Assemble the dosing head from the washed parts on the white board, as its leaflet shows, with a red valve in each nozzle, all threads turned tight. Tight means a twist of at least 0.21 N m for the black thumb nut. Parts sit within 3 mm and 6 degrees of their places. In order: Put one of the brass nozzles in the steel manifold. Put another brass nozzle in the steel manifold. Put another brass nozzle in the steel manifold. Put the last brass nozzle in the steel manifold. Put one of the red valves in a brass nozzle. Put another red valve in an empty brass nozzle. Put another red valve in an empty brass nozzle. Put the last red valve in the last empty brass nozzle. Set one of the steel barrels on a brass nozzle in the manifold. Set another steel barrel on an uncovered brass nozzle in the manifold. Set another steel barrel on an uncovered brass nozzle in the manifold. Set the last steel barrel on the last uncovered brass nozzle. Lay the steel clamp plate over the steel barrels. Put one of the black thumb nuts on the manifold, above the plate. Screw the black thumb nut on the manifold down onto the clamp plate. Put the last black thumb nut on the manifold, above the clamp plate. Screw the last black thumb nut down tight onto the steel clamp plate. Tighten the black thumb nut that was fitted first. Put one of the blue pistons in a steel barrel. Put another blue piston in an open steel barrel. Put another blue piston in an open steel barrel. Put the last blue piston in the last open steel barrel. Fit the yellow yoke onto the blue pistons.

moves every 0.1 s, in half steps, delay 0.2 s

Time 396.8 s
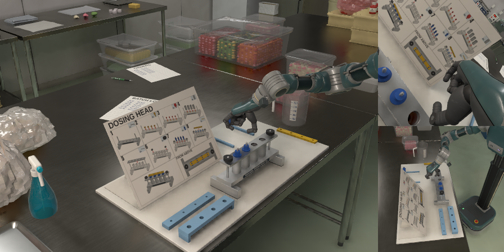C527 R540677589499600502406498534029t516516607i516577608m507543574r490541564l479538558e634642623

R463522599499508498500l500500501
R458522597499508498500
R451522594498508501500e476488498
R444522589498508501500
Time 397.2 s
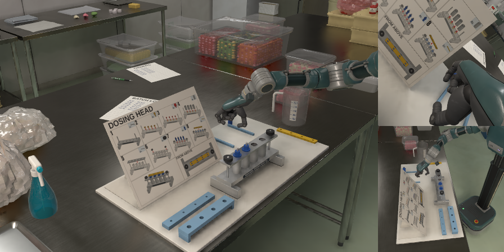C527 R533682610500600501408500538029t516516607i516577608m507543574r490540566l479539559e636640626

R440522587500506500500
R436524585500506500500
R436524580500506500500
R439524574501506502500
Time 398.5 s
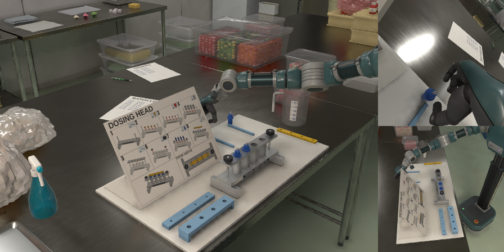C527 R509696646501600499411501546029t516516607i516577608m507543574r490540566l479539560e611635614

R501496495
hold
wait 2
R504510495t501506499i501495500
R504522495
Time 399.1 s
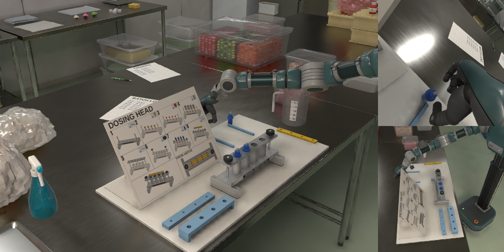C527 R509696645500600499411501546029t516516607i516577608m507543574r490540566l479539560e611635614

R504534495i500495500
R504534495i501495500
R505528497t500501500i501495500
R503516498t500501500i501495500
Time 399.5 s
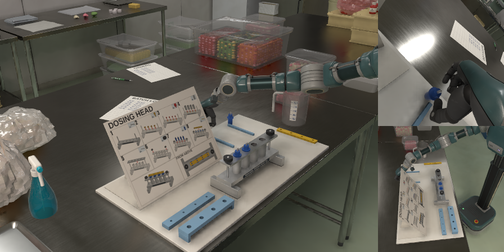C527 R509701645501600499411501546020t517522606i517572608m507543574r490540566l479539560e610637612

R503506498t500503500i500495500
Rt500504500i500495500
Rt500504500i500495500
Rt500504500i500495500
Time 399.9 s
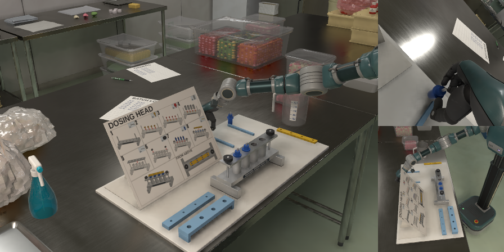C527 R509705645500600499411501546015t517524606i518565608m507543574r490540566l479539560e609638611

Rt500503500i500495500
Rt501503500i501495500
Rt500504500i500497500
Rt500502499i500498499l500501499
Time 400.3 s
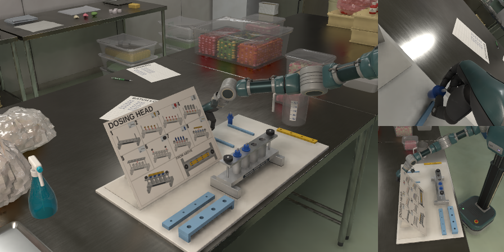C527 R510705645500600499411501546008t517529606i518560608m507543574r490540566l479539560e609638611

Rt500504498i501495497m500500497r500500497l500501498
Rt501506496i502493495l501500497
Rt501506497m500500497r500500497l501501497
R502496496t500507497i501490495m500500497r500500497
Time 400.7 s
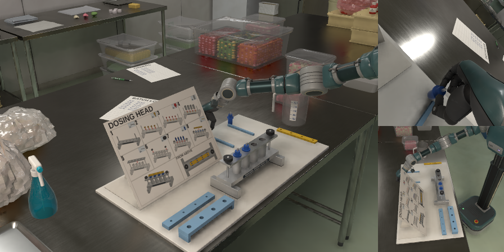C527 R510705645501600499411501546005t517531606i518559608m507543572r490540564l478539558e609638611

R502484496t500506498m500500497l501500498
R504470495m500500497r500500497l500500498
R511452484t500506497i502490495m500500497l500500498
R521444469m500500497r500501497l500500498
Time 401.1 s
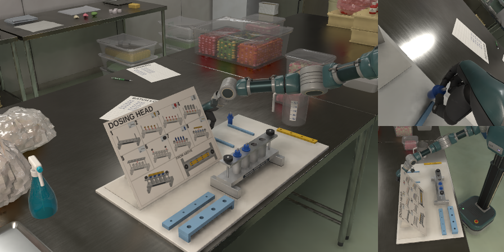C527 R509703645500600499411501546004t518532606i518560608m507543569r490540561l479540555e609638611

R537440445500496500500
R552444423500494500500m500500497r500501498l500501498e563500544
R560450409500492500500
R562456405499492498500
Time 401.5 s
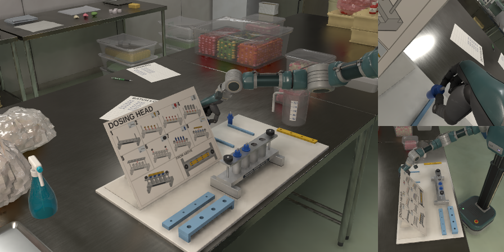C527 R514692638500600499410500545004t518532606i518559608m507543565r490541558l479540553e618638617

R562462405499492498500m500501499r500501499l500501499
R561464403499492498500
R561466403499492498500
R563468402499492498500m500501500r500501499
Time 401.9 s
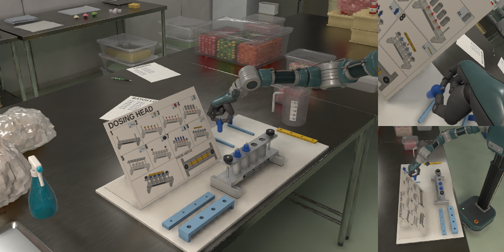C527 R526684619500600500408500540004t518532607i518559608m507544563r490542557l478541551e630638624

R563468402499492498500
R564468404499492498500
R563470402499492498500
R562472405499492498500e503502501
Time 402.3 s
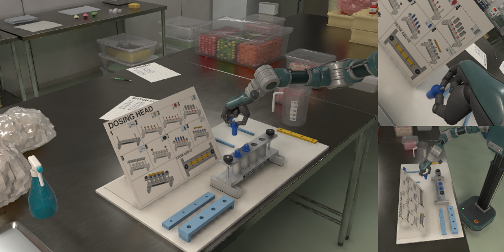C527 R538677600500600500406500535005t518532607i518559608m507545563r490543556l478542551e637639627

R554478412499494498500e496504498
R546484428499496498500
R529500450
R516512472499498498500
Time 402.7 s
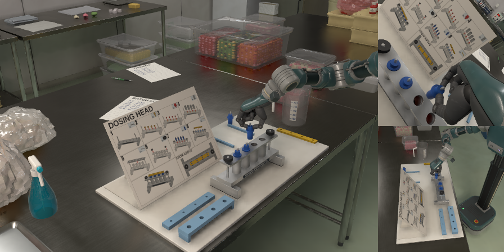C527 R550672582500600500405500531005t518532607i518559608m507545563r490543556l478542551e638639627

R507512489t499503498i501493496
Rt499501498i501494497
Rt499501499m500500501r500500501l501500501
Rm500499502
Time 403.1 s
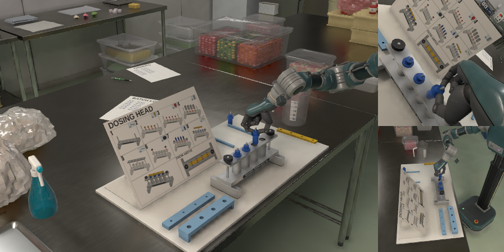C527 R553674578501600499405501530005t518532607i518559608m507545563r490543556l478542551e637641625

Rr500500502l501499501
hold
R502500499
R500500500
hold
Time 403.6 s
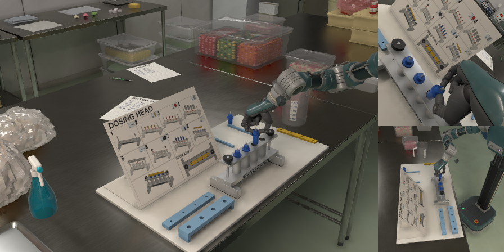C527 R553674578501600499405501530005t517532607i518559608m507544565r490543558l479541552e637641625

hold
hold
R502500499
R501504502
R501508502
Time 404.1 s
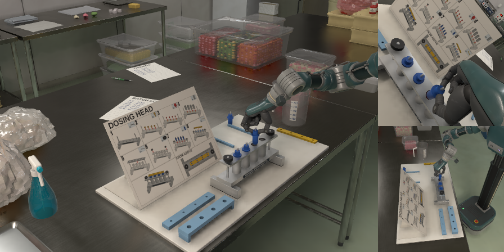C527 R553674578501600499405501530005t517532607i518559608m507544565r490543558l479541552e638641625

R501510502499500503500
R502510499
R503510498
R502510496
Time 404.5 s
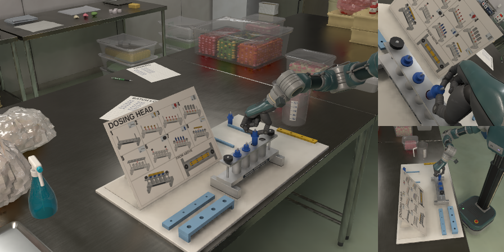C527 R552676579500600499405500530005t517532607i518559608m507544565r490543558l479541552e639642625

R501510497498500501500
R501510497
R502510499499500503500
R502510496
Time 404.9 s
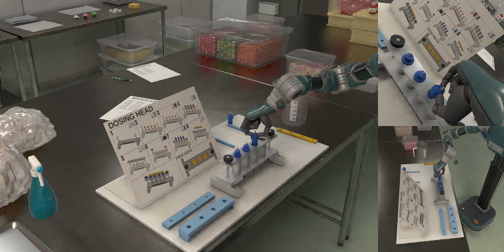C527 R552678579499600498405500530005t517532607i518559608m507544565r490543558l479541552e640642625

R502510496
R501510497498500501500
R501512497
R502510499
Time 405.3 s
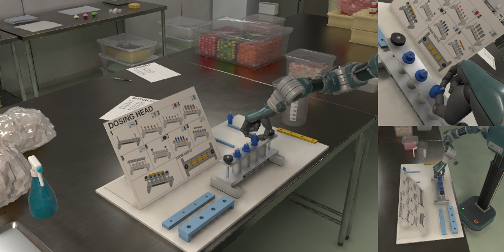C527 R552680579498600498405499530005t517532607i518559608m507544565r490543558l479541552e641643625

R502510496499500503500
R502510496
R502510496
R502508499
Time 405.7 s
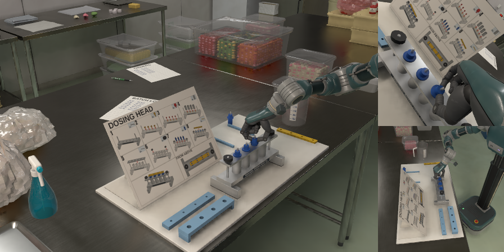C527 R552683579497600497405498530005t517532607i518559608m507544565r490543558l479541552e642644625

hold
hold
hold
R501500497t500501499i501497499
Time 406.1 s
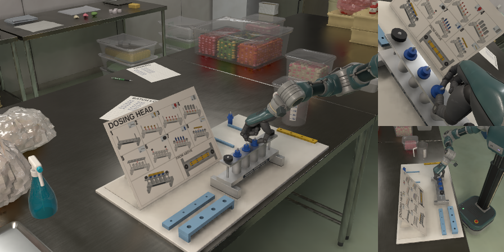C527 R552684579497600497405498530005t517532607i518559608m507544565r490543558l479541552e643644625

Rt500500499i500499500
Rt500499500i500501500
Rt500498500i500502500
Rt500497500i500502499
R501496497t500497500i500503500
R502480496t499492501i498509499m500499504r500499503l500499502
R502462499t499488500i498514499m500500506r500498504l500499503
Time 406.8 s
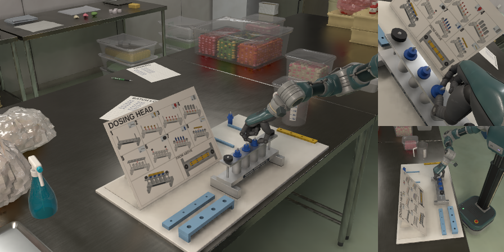C527 R552684579497600497405498530009t517529607i518561608m507544565r490543558l479541552e643644625

R500454504t498489501i498513499m499500506r500499502
R499458514t500495500m499500505r500500502
R498476539m500500504r500500502l500500502
R492492565
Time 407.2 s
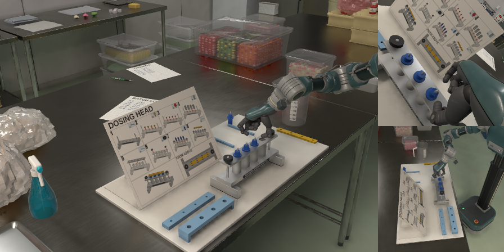C527 R552677580497600497405498530028t516517607i516576607m506544571r490541561l479540555e642642626

R488508589t500500499m500500501r500500502
R486512602502500499500r500500502l500500502e536458530
R486516606
R486516606502500499500r500500502l500500502
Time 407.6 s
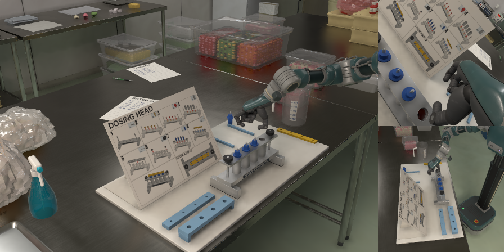C527 R550676594497600497405498530028t516517607i516577607m506544574r490541563l478540557e646637630

R486518606r500499501
R486518606502500499500r500499501
R486520606l501499501
R485520607
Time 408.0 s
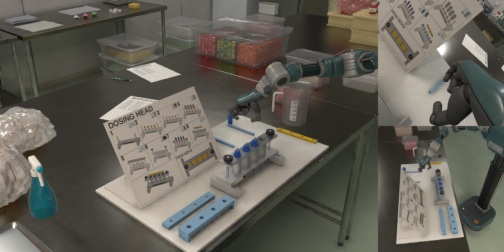C527 R547680616498600497404499530028t516517607i516577607m506544574r490541566l478540559e652630634

R486520606502502499500
R486520606
R486520606502500499500
R486520606
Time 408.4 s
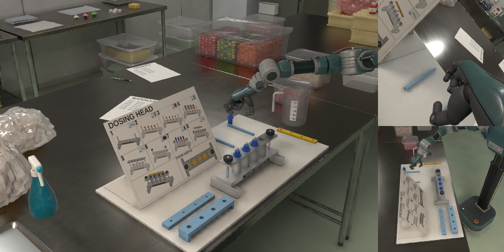C527 R544685639500600498405500530028t516517607i516577607m506544574r490540566l479539560e652628635

R486522606503500501500
R487522603
R488520593
R489520579502500499500
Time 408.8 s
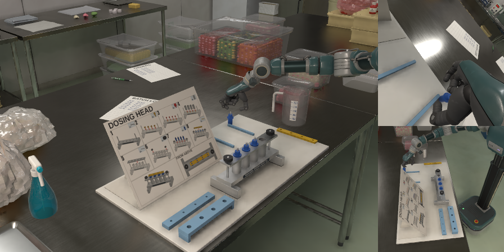C527 R542689661500600498405501530028t516517607i516577607m506544574r490540566l479539560e646630633

R494522548
R498522520
R502514503
R502502499503500501500
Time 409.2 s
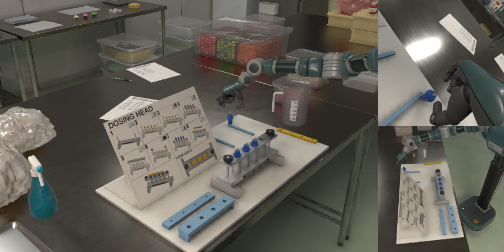C527 R540694675501600498405501530028t516517607i516577607m506544574r490540566l479539560e634631630

hold
R502498496
hold
hold
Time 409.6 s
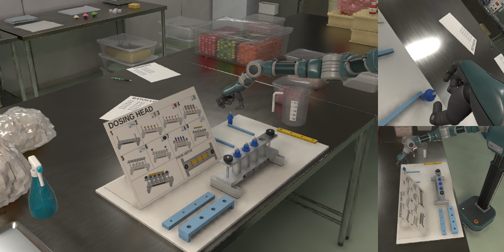C527 R540696676501600499404501530028t516517607i516577607m506544574r490540566l479539560e633632629

hold
R503496493
hold
hold
hold
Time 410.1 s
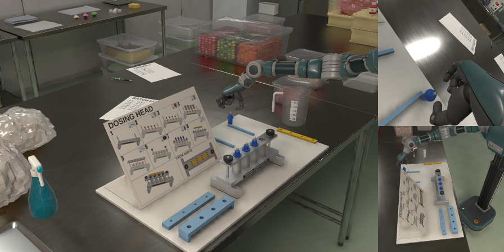C527 R540696675501600499404501530028t516517607i516577607m506544574r490540566l479539560e633632629

R505506497t500503500i500497500
R504514495501502502500t501505500i501495500
R504524495
R502526496t501504500i501495500
R504528495t500502500i500495500
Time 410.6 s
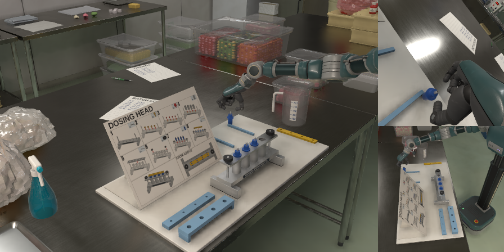C527 R540697675500600499405501530025t516519607i516575607m506544574r490540566l479539560e634633629

R502524496i500495500
R502514496502500499500t500501500i500495501
R502506496t500503500i500495500
Rt501504500i501495500
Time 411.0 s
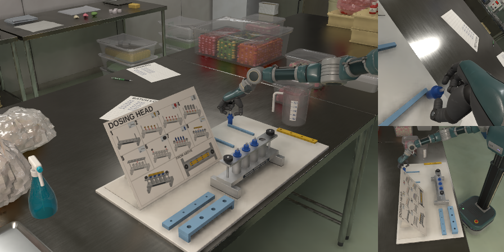C527 R540703675500600499405500530018t517523607i517569607m506544574r490540566l479539560e632635627

R502500496t501504500i501495500
Rt501504500i501495500
Rt500503500i500495500
Rt500503500i500495500
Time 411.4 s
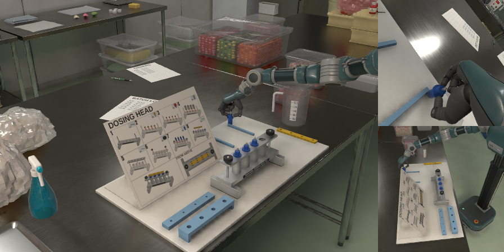C527 R540704675501600500405501530011t517527607i518563608m506543574r490540566l479539560e631636626

Rt500501500i500499500
Rt500502498i501497498l500500499
Rt500505497i501495496m500500497r500500497l500500498
Rt500507496i501492495l501500497
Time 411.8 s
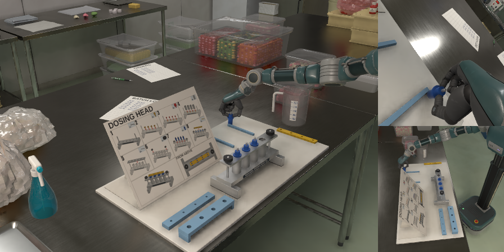C527 R540704675501600500405501530007t518529607i518559609m506543574r490540566l479539560e631636626

R502494496i501493496m500500497r500500497
R504484495t501506498i502491496m500500497r500500497l501501497
R503470493m500500497
R506456483m500500497r500500497l500500498e523482519
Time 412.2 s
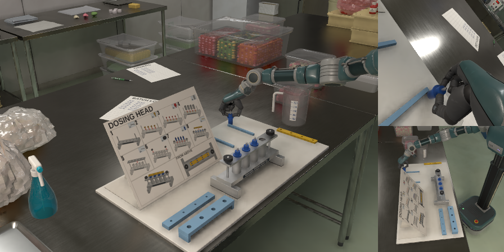C527 R540704675501600500405501530005t518532606i518560608m506543571r491540563l480539557e631636626

R510446466i501490495m500500497r499500497l500500498
R519444438
R524448411t500506497m500500497r500501497l500501498
R528456395
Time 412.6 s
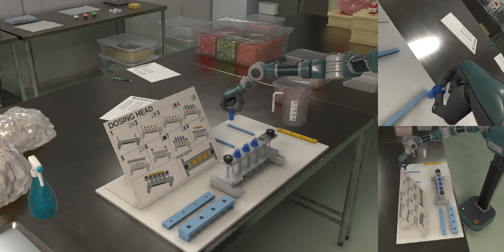C527 R541695671500600501405500531005t518532607i518559608m506544567r490540559l479539554e637632630

R526460391
R526464391m500501498r499501499l500501499
R526466391497500499500
R528468390
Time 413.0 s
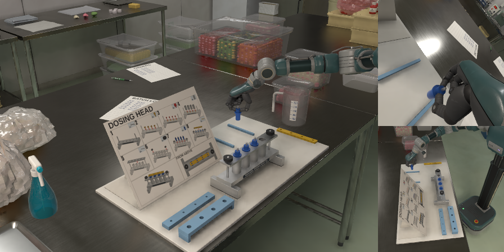C527 R546687651500600501405500531005t518532607i518559609m506544564r491541557l479540552e650628635

R528470390r500502499l500501499
R527470389
R528472390
R528472390e497502499
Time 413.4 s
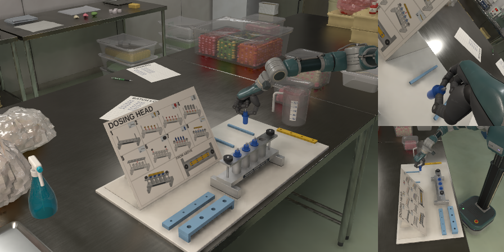C527 R551681629500600500405500531005t518532607i518559609m506545563r490542556l478542551e656625637

R528474390e489506497
R528474390
R526474391
R523480402
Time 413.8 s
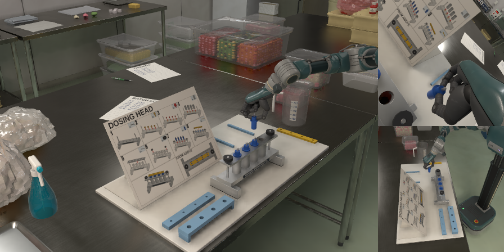C527 R556675607500600500405500531005t518532607i518559609m506545563r490543556l478542551e656626636

R519486419
R515500447
R508512470
R504514488
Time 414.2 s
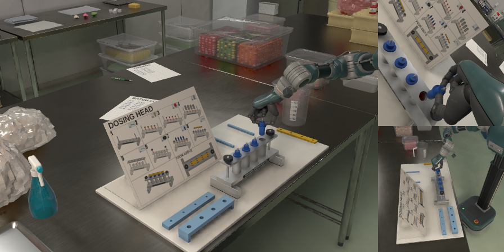C527 R560672589500600500405500531005t518532607i518559609m506545563r490543556l478542551e650632633

Rt499505497
hold
hold
hold
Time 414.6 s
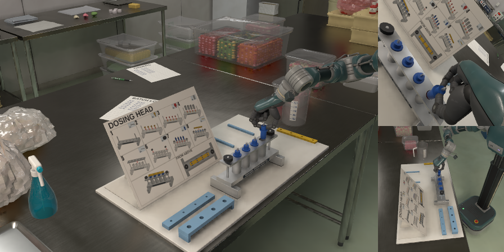C527 R561674587500600500405500531005t518532607i518559609m506545563r490543556l478542551e649634632

hold
R500498500
hold
hold
R501500497
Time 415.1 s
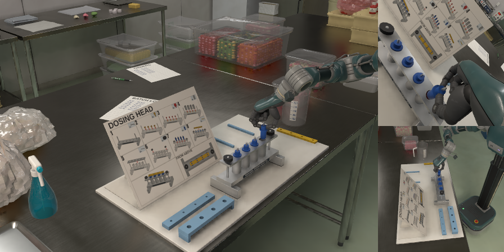C527 R561674587501600500405501531005t518532607i518559609m506545563r490543556l478542551e649634632

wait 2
R502502499
R502506499
R502510499
R501510497
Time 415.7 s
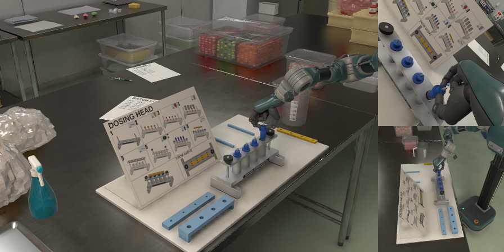C527 R561674588501600500405501531005t518532607i518559609m506545563r490543556l478542551e649634632

R501510497501500502500
R501510497
R502510499
R501510497
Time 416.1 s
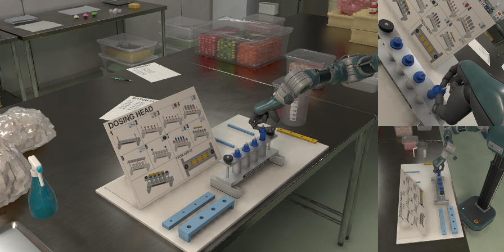C527 R561677588500600500405500531005t518532607i518559609m506545563r490543556l478542551e650635632

R502510496499500503500
R502510496
R503510498
R501510497
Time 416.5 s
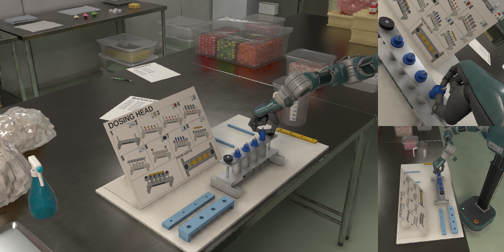C527 R561679588499600500405499531005t518532607i518559609m506545563r490543556l478542551e650636632

R501510497
R501510497501500502500t499505498i502490494
R502510499
R503510498
